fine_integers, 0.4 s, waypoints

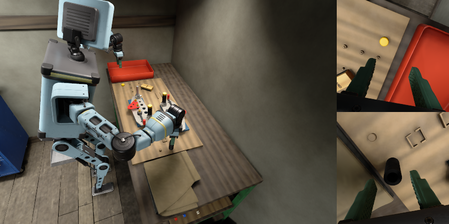R 507 -417 105, 0 0 -100, 36 93 0, 52. L 340 358 203, 0 0 -100, -13 99 0, 52. Base. Camera 187 -996 903, 32 67 -67, 93 -36 9
50690,-41723,10500,5774,30860,49,5246,34020,35786,20286,2012,-31327,-1,5240,0,0,0

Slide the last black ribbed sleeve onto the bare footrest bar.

50807,-41792,6032,5766,30862,45,5246,34035,35776,20283,2012,-31325,-2,5240,2,-13,-1
